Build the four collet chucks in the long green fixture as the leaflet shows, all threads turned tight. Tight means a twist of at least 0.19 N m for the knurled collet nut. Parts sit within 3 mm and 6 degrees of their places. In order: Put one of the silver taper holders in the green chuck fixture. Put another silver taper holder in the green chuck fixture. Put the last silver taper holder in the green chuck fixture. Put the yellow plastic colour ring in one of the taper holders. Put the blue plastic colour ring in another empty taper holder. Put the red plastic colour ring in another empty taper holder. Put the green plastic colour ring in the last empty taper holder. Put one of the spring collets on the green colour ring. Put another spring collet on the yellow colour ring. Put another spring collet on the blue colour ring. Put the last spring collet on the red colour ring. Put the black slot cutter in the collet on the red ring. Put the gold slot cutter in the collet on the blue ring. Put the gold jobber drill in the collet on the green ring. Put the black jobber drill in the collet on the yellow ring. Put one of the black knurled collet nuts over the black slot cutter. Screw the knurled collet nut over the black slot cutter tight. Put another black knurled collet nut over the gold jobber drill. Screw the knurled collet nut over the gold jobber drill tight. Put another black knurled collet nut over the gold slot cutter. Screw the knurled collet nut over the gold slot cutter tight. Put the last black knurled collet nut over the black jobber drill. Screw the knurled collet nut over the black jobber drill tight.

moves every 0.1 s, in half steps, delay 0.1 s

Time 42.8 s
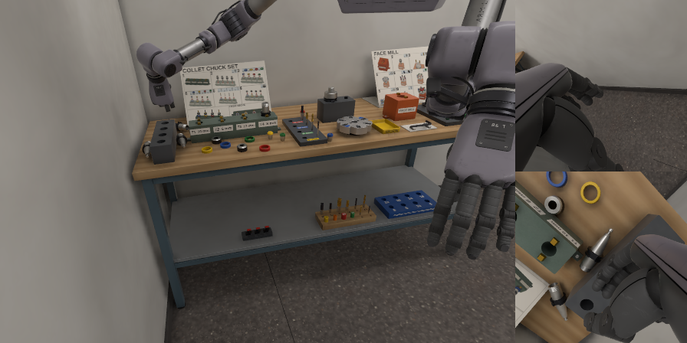C530 R408581544474543587521590462027t515526624i522568625m505567625r489540566l473538560e478518551 L563567333500600500556500583096t515512623i526395624m505394625r484394622l460398603e607552419

R503528497497446467500
R505532496497444467500
R508534493495446468500
R511536494495446468500
R513540495495446468500
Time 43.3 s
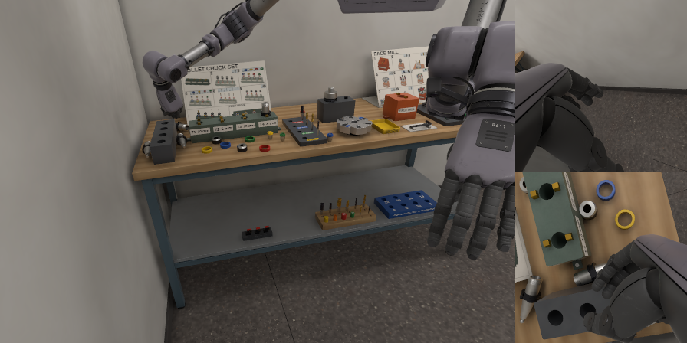C530 R408591542448560561566573485027t515526624i522568625m505567625r489540566l473538560e480521553 L563567333500600500556500583096t515512623i526395624m505394625r484394622l460398603e607552419

R517544494493444469500
R519546493491446469500
R522548496491446469500
R527552497492448471500
R524548502493460479500
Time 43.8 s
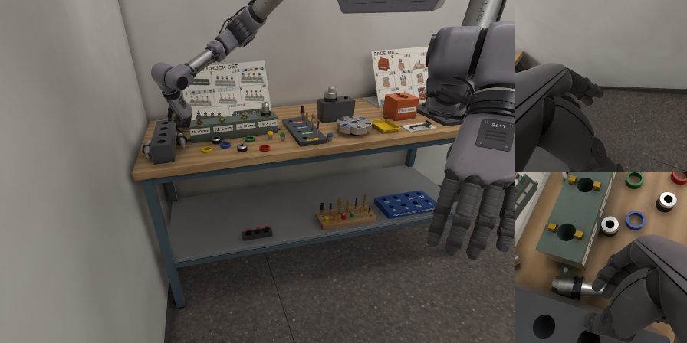C530 R414605539445579527584551520027t515526624i522568625m505567625r489540566l473538560e485525553 L563567333500600500556500583096t515512623i526395624m505394625r484394622l460398603e607552419

R519540506495472485500
R510522505497484491500
hold
hold
R500500500
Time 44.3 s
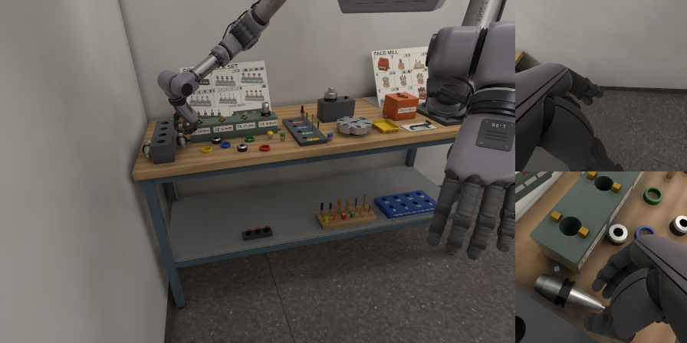C530 R417611540448584517584545530027t515526624i522568625m505567625r489540566l473538560e486527553 L563567333500600500556500583096t515512623i526395624m505394625r484394622l460398603e607552419

hold
hold
hold
R502500499
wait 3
R500502500
R503506501
R504510501
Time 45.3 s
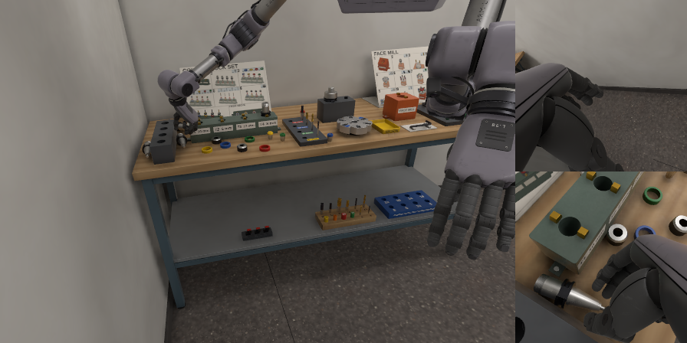C530 R417611540448584517584545530027t515526624i522568625m505567625r489540566l473538560e486527553 L563567333500600500556500583096t515512623i526395624m505394625r484394622l460398603e607553419

R503512501
R500510500
R500510500
R500512500
R500512500
